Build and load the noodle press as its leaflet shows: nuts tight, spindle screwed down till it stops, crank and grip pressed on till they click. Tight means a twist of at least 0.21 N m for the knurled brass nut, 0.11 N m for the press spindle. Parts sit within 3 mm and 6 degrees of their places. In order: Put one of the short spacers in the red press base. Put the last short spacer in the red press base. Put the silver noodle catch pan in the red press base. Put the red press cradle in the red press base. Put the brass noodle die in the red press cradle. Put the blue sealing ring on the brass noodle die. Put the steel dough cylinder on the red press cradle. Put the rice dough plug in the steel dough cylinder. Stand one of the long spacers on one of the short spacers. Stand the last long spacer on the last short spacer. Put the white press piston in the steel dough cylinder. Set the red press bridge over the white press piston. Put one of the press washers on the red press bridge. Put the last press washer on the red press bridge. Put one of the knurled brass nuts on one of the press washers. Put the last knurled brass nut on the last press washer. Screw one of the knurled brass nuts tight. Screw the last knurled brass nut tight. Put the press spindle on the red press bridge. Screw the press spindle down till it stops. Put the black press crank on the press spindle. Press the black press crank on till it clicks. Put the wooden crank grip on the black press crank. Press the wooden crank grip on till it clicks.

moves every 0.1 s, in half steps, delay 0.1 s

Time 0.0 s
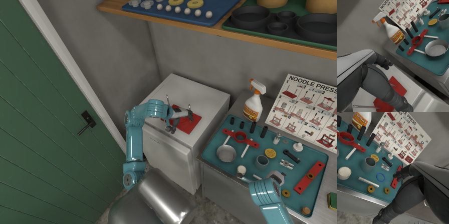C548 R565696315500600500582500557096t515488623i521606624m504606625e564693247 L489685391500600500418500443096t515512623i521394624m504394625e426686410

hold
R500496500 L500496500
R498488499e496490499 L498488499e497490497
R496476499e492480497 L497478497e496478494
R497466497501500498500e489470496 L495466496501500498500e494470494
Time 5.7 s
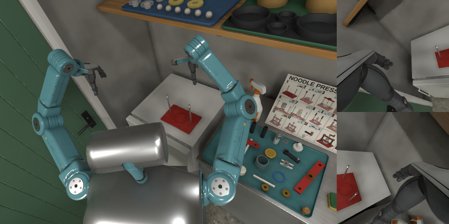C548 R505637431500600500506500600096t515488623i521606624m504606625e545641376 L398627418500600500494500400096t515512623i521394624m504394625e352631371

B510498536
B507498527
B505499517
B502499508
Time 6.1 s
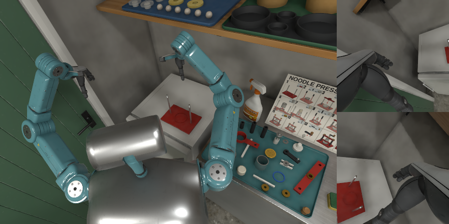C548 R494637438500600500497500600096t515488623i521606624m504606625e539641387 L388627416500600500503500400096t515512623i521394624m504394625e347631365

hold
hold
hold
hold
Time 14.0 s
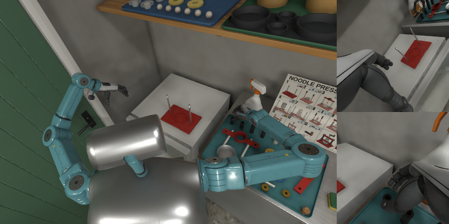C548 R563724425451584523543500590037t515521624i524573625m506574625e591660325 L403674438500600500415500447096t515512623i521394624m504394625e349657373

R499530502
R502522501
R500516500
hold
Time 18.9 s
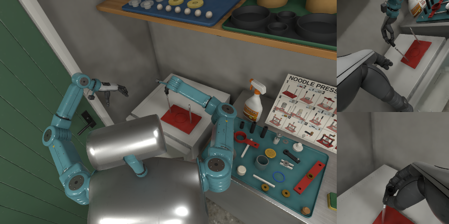C548 R468694469451584523542500591014t516531624i523560625m507560625e536672389 L402674438500600500415500447096t515512623i521394624m504394625e349657373

hold
hold
hold
R500500500499500497500
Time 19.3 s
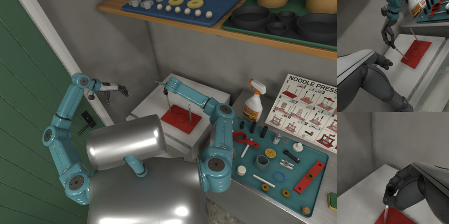C548 R468695469451584523543500590014t516531624i523560625m507560625e535673389 L403674438500600500415500447096t515512623i521394624m504394625e349657373

hold
R500500500499500496500
R498502499499500491500
R498502499498500489500
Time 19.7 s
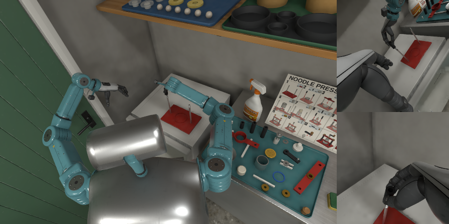C548 R468695469454586523543499590014t516531624i523560625m507560625e534672390 L403674438500600500415500447096t515512623i521394624m504394625e349657373

R498502499499500489500
R500502500500500494500
R498506499499500497500
R498508499
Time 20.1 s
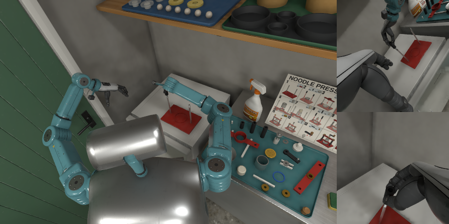C548 R468696469458588522543498590014t516531624i523560625m507560625e533671390 L403674438500600500415500447096t515512623i521394624m504394625e349657373

R500510500
R500510500
R500510500
R500508500
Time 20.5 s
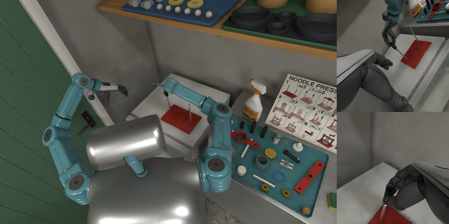C548 R468698469458588522543498590014t516531624i523560625m507560625e532672390 L403674438500600500415500447096t515512623i521394624m504394625e349657373

R500508500i500495499m499493497
hold
hold
hold
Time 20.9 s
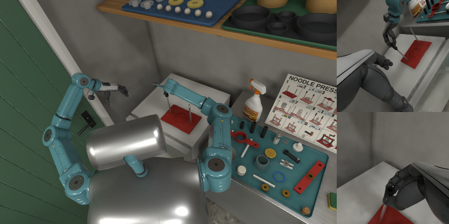C548 R468699469458588522543498590014t516531624i524560626m506560625e532673390 L403674438500600500415500447096t515512623i521394624m504394625e349657373

R501506498
R501514498
R500526500
R500536500e503510497
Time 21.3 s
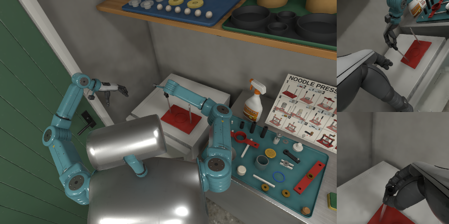C548 R468702469458588522543498590014t516531624i524560626m506560625e533674389 L403674438500600500415500447096t515512623i521394624m504394625e349657373

R500550500
R503568499
R499574502
R500572500
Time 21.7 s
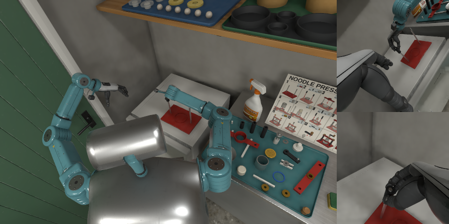C548 R468714469458588521542498591014t516531624i525560626m506560625e533679388 L403674438500600500415500447096t515512623i521394624m504394625e349657373

R501572498
R501574498 L500500500
R500574500e492528491
R500570500e492524493
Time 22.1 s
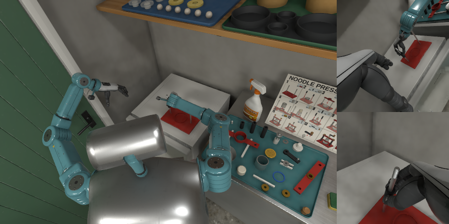C548 R468730469458588521542498591014t516531624i525560626m506560625e531687386 L403674438500600500415500447096t515512623i521394624m504394625e349657373

R501558498
R501548498
R500536500
R500526500
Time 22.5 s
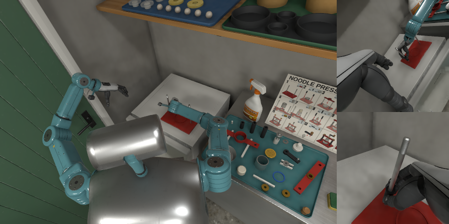C548 R468740469458588522542498591014t516531624i525560626m506560625e529691385 L403674438500600500415500447096t515512623i521394624m504394625e349658373

R500516500
R500512500
hold
R500502500
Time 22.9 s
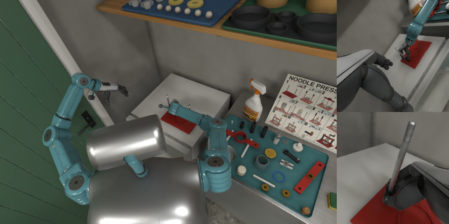C548 R468743469458588522543498590014t516531624i525560626m506560625e529692384 L403674438500600500415500447096t515512623i521394624m504394625e349658373

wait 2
Rt500506498i499497499m500497499
Rt501500500i500499500m500499500
Rt500499500i500501500m500501500
Rt500499500i500502500m500502500
Rt500498500i500503500m500503500
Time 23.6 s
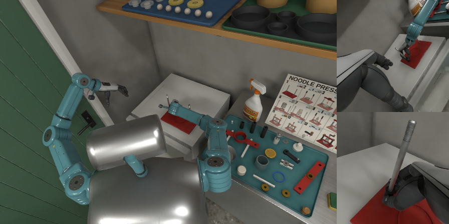C548 R468743469458588522543498590017t517529624i525561626m506561625e529692384 L403674438500600500415500447096t515512623i521394624m504394625e349658373

Rt500498500i500503500m500503500
Rt499492500i500510500m500509500
Rt499492500i499510500m500509500
Rt499494500
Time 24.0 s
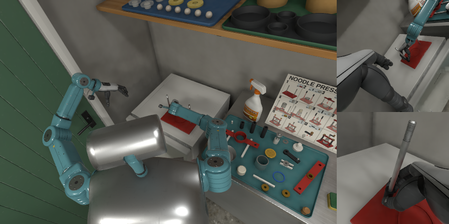C548 R468743469458588522543498590028t516524624i525568626m506568625e529692384 L403674438500600500415500447096t515512623i521394624m504394625e349658373

Rm500504500
hold
hold
R500496500
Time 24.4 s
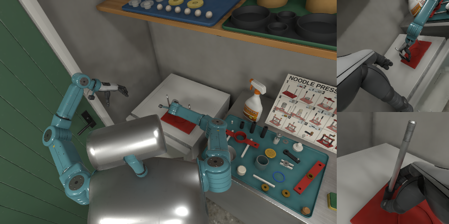C548 R468743469458588522543498590038t515520624i524573626m506574625e529692384 L403674438500600500415500447096t515512623i521394624m504394625e349658373

R500488500
R500472500
R500456500
R502436501
